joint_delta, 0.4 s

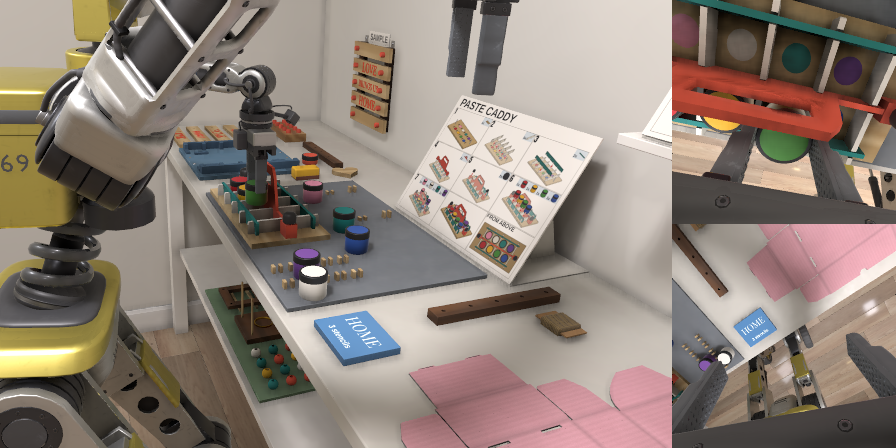R joints 147 34 -121 83 -46 102 -128, 420 -200 408, 0 0 -100, -19 -98 0, 110. L joints 100 104 -106 132 -96 87 39, 260 397 93, 0 0 -100, 19 -98 0, 47. Torso joints 381. Base. Camera 131 -798 487, 23 90 -37, 97 -23 6

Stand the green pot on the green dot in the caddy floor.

L474491472491471454504498 B500500500
